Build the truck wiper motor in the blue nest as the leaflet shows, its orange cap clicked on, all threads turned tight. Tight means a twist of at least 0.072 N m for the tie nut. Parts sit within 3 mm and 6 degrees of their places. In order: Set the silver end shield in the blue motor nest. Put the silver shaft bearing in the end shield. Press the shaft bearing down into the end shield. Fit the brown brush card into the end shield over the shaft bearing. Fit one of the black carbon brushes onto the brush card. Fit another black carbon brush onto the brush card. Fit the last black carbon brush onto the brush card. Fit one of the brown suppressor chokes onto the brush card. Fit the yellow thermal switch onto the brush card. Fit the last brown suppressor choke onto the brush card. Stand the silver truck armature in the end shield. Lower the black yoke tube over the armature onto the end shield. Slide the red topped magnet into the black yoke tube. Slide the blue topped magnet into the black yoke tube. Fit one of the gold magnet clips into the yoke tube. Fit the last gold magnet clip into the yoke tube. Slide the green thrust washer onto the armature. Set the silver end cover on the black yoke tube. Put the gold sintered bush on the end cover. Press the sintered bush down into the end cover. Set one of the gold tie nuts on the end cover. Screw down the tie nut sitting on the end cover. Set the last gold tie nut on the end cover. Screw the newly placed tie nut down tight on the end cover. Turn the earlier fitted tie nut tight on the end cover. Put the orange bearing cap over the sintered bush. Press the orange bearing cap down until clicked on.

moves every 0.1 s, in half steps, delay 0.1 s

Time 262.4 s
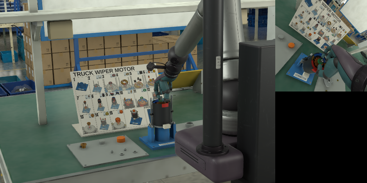C514 R519621701499600502463498593017t517524607i517568608m506544566r490542559l478541553e567508622

Rm500500506r500501503l501498503
R502490499t500496500i500504500m500500504r501498504l501498503
R506476500m500500503r500498504l501499503
R522472506
R547482514
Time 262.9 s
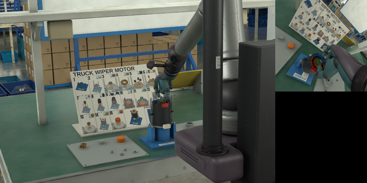C514 R519619701499600502463498593023t517520607i517573608m506543574r490540565l479538558e568508621

R571506524r500500501l500500501
R591532531
R602554533
R604564534
R602572533
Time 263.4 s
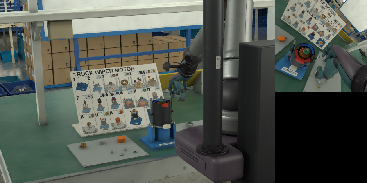C514 R537624707499600502463498593024t517520607i517573608m506543574r490540566l478538559e579511625

R600576531
R595582528
R588588528
R575588523
R557584518
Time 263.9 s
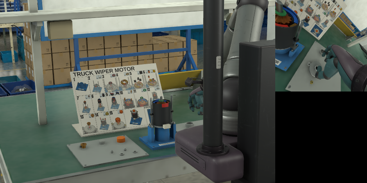C514 R558643715499600501463498593024t517520607i517573608m506543574r490540566l478538559e592521637

R536570509
R516554504
R506534500e470514527
Re475506515
R499504498
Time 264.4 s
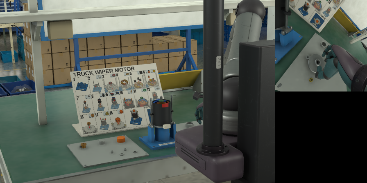C514 R564656717499600502463498593024t517520607i517573608m506543574r490540566l478538559e593530646

hold
hold
hold
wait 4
R499510498
R499522498
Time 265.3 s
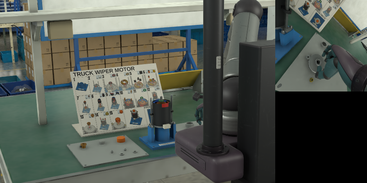C514 R564656717499600502463498593024t517520607i517573608m506543574r490540566l478538559e591530647

R499528498
R502526499
R502516499
hold
hold
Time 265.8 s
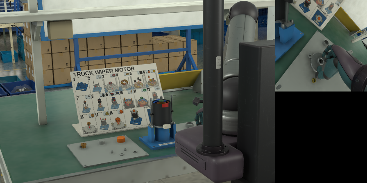C514 R564661717499600502463498593024t517520607i517573608m506543574r490540566l478538559e588533650

Rt500507500i500494500
R499500498t500505500i500499500
Rt500504499i500497499m500500498r500500499l500501499
Ri501495500m500501500r501500500l500501500
Rt500501500i500495500m500500501r501500500
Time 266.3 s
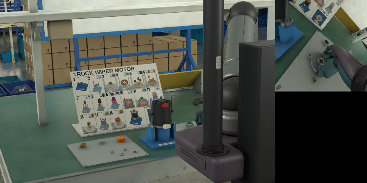C514 R564662717499600502463498593017t517525606i517571608m506543574r490540566l478539559e588533651

Rt501502500i501495500m500500501r500500501
Rt500501500i500499500r499500500
Rt500501499i500497499m500500499r499500499
Rt500504498i501495497m500500497r500500497l501500498
Rt500506498i501493497m500500497
Rm500500497r500500497l501501497
Rt501507498i502492497m500500497r500500497
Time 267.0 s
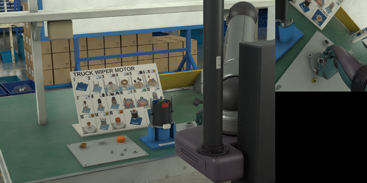C514 R564662717499600502463498593013t517527606i518565607m506544572r490540564l479540558e588533651

Rm500500497r500500497l500500498
R501492498i501491497m500500497r500500497l500500498
R501484498m500500497r500500497l500500498
R499474498
R499466498m500500497r500501498l500501498
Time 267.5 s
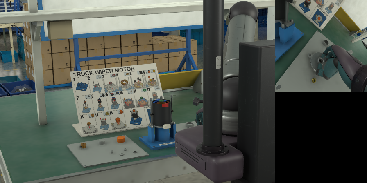C514 R564661717499600502463498593012t518527606i517565608m506544567r490540559l479540554e588533650

R500464500t500506497i501493497m500500497r500501498l500501498
R501470498i502492497m500501498
R501480498t500507497m500501498r500501499l500501499
hold
Rr499501499
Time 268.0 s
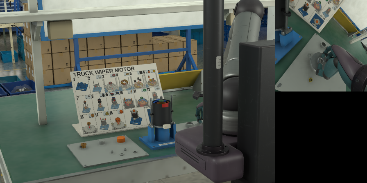C514 R564655717499600502463498593013t518527607i518565608m506545563r490541557l478542551e592530646

hold
hold
R499476498
R498452499
R495420497
R488398493
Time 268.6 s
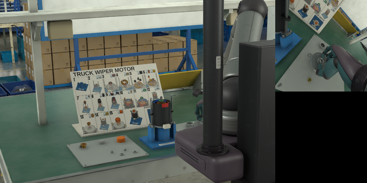C514 R564651717499600502463498593013t517527607i518565608m506545562r490542556l478542551e595528643

R477384490
R465382487
R449388481
R436396476
R422406471498500501500
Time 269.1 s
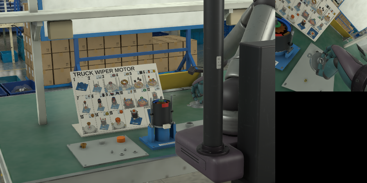C514 R558627715499600502463498593013t517528607i518565608m506545562r490542556l478542551e604521628

R413416468
R403430464
R396444462e442468476
R392462459
R394480460
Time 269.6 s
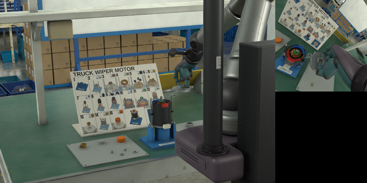C514 R538609708499600501463499593013t517528607i518565608m506545562r490542556l478542551e593511619

R410504466498498501500
R431524473
R460534484
R483532490500500500500
R497520497
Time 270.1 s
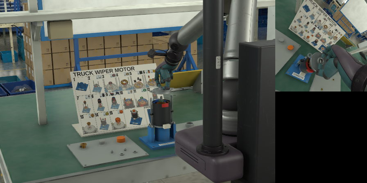C514 R519611701499600500462500593013t517528607i518565608m506545562r490542556l478542551e580509621

hold
R502502499
hold
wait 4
R504498499
hold
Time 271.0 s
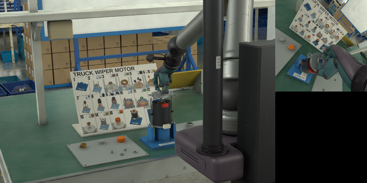C514 R519613701499600500462500593013t517528607i518565608m506545562r490542556l478542551e579509622

hold
hold
R501500498
R503502497501504498500
R504506499501506498500
R503508497
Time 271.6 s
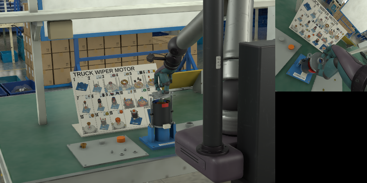C514 R519614701500600500463500593013t517528607i518565608m506545562r490542556l478542551e578509622

R504510499500504500500
R503510497
R502510499
R501510498
R502510499
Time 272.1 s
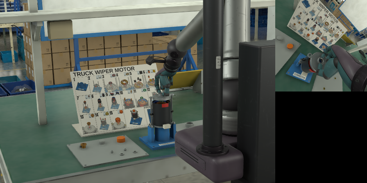C514 R520616701500600501465500594013t517528607i518565608m506545562r490542556l478542551e576509622

R504512499e498504509
R502510499e498504509
R501510498e496504509
R501510498e496504507
hold
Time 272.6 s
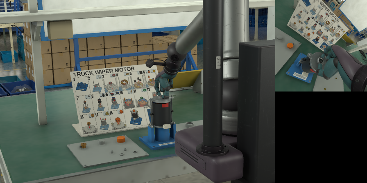C514 R520619701501600501466500594012t517528607i518565608m506545562r490542556l478542551e575510624

hold
R502498499
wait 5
Rt500505498i500494498r500501500
Rt500501499i500498499
Rt500499500i500501500r500499500
Rt499496500i500503500r500499500
Rt499494501i500506500m500500501
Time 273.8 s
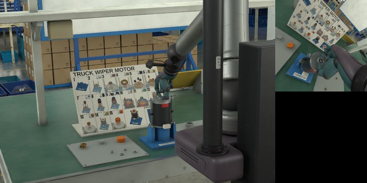C514 R520619701501600501466500594013t518527607i518566608m506545562r490542556l478542551e575510624

Rt499493500i499507499m500499505r500498503l500500503
Rt500497500i499504500m500498507r500499506l501498505
Ri499501500m500499507l501497506
R501494498m500500507r500500506l501498506
R497478497t500504499i500496499m500501504l500499503
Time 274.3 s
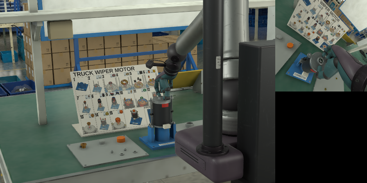C514 R520619701501600501466500594023t517520607i517573608m506543569r490540562l479540556e575510624

R486460495t500501499i500499499m500501503r500500503
R456460491500502500500t500504499i500496499m499500500r500501500
R426476487500504500500t500500501i500501500m500500501r500500501
R396502482500506500500t500499501
R379522481500506500500e428520542
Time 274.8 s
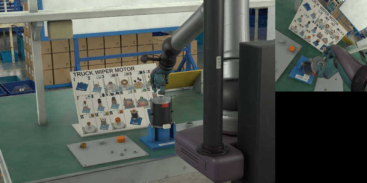C514 R513614699501600501467500594018t517524606i517570607m506544574r490540566l478539559e573509622

R374538478500506500500e421532552
R376548477500508500500
R378554479500508500500
R380558478500506500500
R383562480500506500500
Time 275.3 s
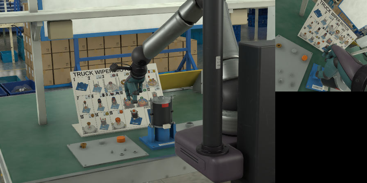C514 R485622695501600500472501596021t517522607i517572607m506544574r490540566l478539559e555516633

R385566481500506500500e406566544
R387570481500506500500
R390574482499506502500
R393576481501506502500
R400578481501506502500
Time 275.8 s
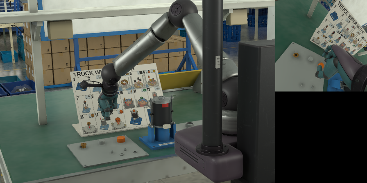C514 R459638691501600499476502597021t517522607i517572607m506544574r490540566l478539559e533531641

R415576484500504500500
R433570489
R459558492501502502500e456562508
R480542495
R493524498
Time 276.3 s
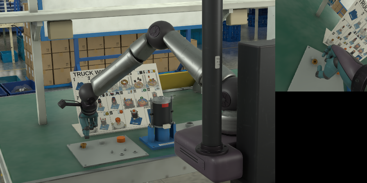C514 R440654687501600498479502598021t517522607i517572607m506544574r490540566l478539559e516548643

hold
R502502499500500500500
hold
hold
hold
R504502499500512500500
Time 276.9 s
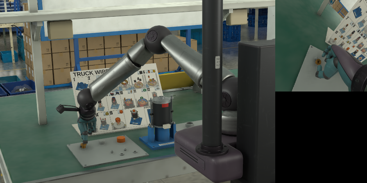C514 R439658687501600498480502598021t517522607i517572607m506544574r490540566l478539559e515551643

R503508497500524500500
R503514497500528500500
R501518498500524500500
R504520499
R501520498
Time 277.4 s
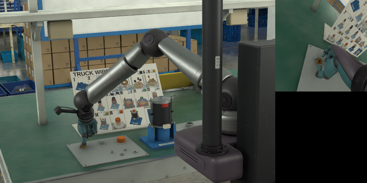C514 R439660687501600498494502600021t517522607i517572607m506544574r490540566l478539559e512554642

R504514499500502500500
hold
hold
R502498499t501506500i501495501
Rt501512500i501489501
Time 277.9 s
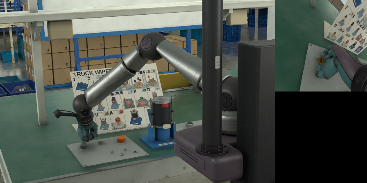C514 R439663687501600498497502600020t517522607i517571607m506544574r490540566l478539559e510556642

Ri501489500
Rt500499499i500499499r500500499
Rt500499498i501499497m500500498r500501498l501500499
Rt500503497i501496497m500500497r500500497l501500497
Rm500500497r500500497
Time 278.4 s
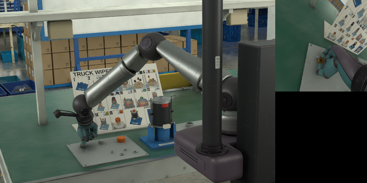C514 R439663687501600498497502600011t517528606i518564607m506544573r490540565l479539559e510556642

Rt501507498i501494499m500500497r500500497l501500497
R502496499i501494498m500500497r500500497
R502490499t501504499i500496499m500500497r500500497l500501498
R502484499t501502500i500498500m500500497r500500497l500500498
R502474499m500500497r500501498l500501498
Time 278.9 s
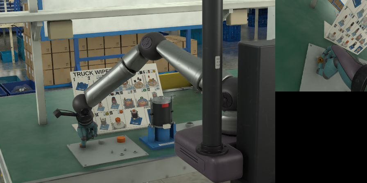C514 R439663687501600498497502600007t518531606i518562607m506544568r490540560l479540554e510556642

R502466499t500502499m500500497
R501464498t500503499i501496499r500501499l500501499
R503470497
R503480497
hold
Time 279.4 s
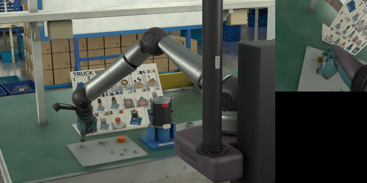C514 R439656687501600498497502600007t518531606i518562608m507544565r490541558l479541552e512552641

hold
hold
R513476501501498502500
R528454503e532462504
R556430508501494504500e561432504
R582420511502490506500e581416501
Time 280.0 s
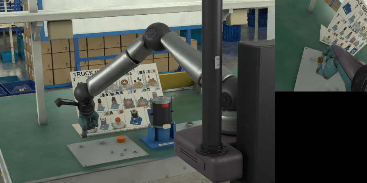C514 R442651687500600498496502600007t518531606i518562608m507544565r490541558l479541552e515548641

R601416514502488506500e595404493
R609418514502486506500e602408485
R612422516502486506500e604414478
R614426517502486508500e606422471
R619428518502486508500
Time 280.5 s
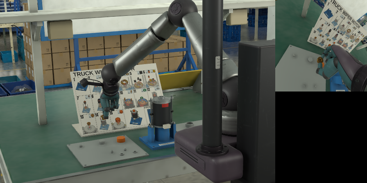C514 R464633691495600500486500599007t518531606i518562608m507544565r490541558l479541552e535528639

R621432517500486506500
R620434515500486506500
R621436517500484506500
R623440517500484508500
R623444519500484508500e609472458
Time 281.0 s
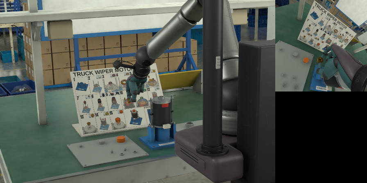C514 R490618696490599499475498597007t518531606i518562608m507544565r490541558l479541552e559513629

R621450519500486508500t499503499i500496498r499501500e615486465
R617460518500486506500e613496474
R602476516500488506500t500504499i501495498e599506484
R582494511499490504500i501496498e584514496
R552512507501494504500t501503499
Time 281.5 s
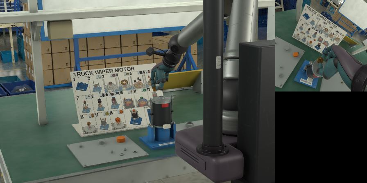C514 R515609700484599498465496594007t517531607i518562608m507544565r490542558l479541552e582510622

R528522503501496502500
R510520499
hold
hold
R501500498
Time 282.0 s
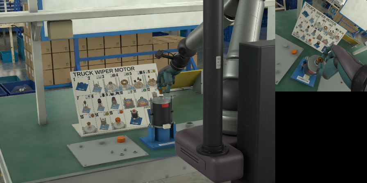C514 R520613701483598498463496593007t518531607i518562608m507544565r490542558l479541552e589512623

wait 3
R500504500498500499500
R500508500495500497500
R500508500
hold
hold
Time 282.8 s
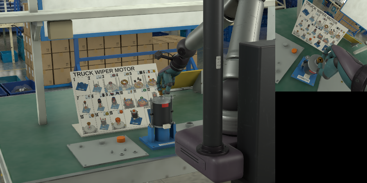C514 R520614701484599495463498593007t518531607i518562608m507544565r490542558l479541552e589513625

hold
R502500499
R502504499
R502508499
R501510498
hold
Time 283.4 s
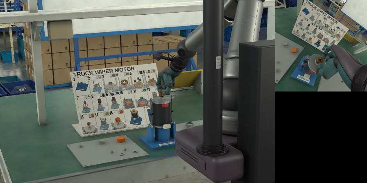C514 R520615701484599495463498593007t518531607i518562608m507544565r490542558l479541552e588513625

hold
R499500498
hold
hold
hold
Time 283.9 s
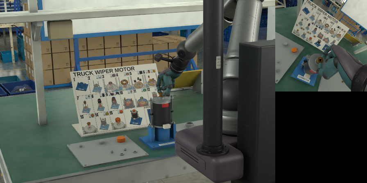C514 R520616701484599495463498593007t518531607i518562608m507544565r490542558l479541552e588513626

Rt500502499i500498499
Rt499500500i500499500
Rt500498500i500502500
Rt500495500i500504499
Rt500494499i500506499m500500502r500500502l500500502
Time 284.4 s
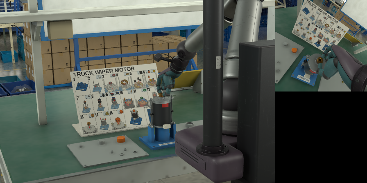C514 R520616701484599495463498593010t518529607i518564608m507544565r490542558l479541552e588513626

Ri499505500m500500506r500498503l501498503
Rt499499500m500500506r501498504l501498503
Rm500500506r500498503l501498503
R502492499r500500502l500500502
R501482498r500500502l500500502
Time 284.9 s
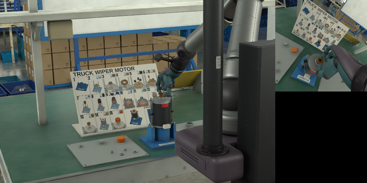C514 R520616701484599495463498593017t517525607i517569608m507544572r490539563l479538557e588513626

R501478498501500498500m500500501r500500502
R499480498502500493500r500500502l500500502
R495488497506500484500
R493496496510500475500
R493498496510500475500
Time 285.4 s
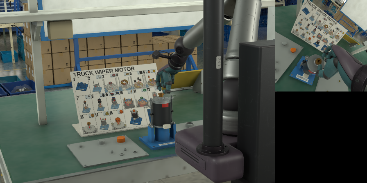C514 R520613701490600498463499593017t517525607i517569608m507544574r490540565l478539559e586511623

R497496495508502483500
R501496498
hold
Rt501505500i501495500
hold
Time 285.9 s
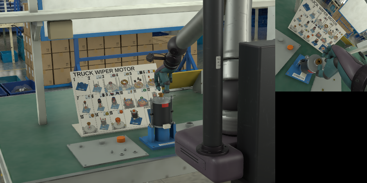C514 R519613701500600502463498593016t517525607i517569608m507544574r490540566l478539559e577508620

Ri501495500
Ri500495500
Rt500501500i500495500
Rt500502500i501495500
Rt500503500i501495500
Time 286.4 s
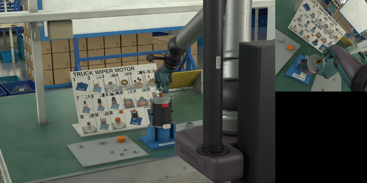C514 R519613701500600502463498593007t518530607i518560608m507544574r490540566l478539559e577508620

Rt500504500i500497500
Rt500504500
Rt500504500
hold
Rt500504497i501494497m500500499
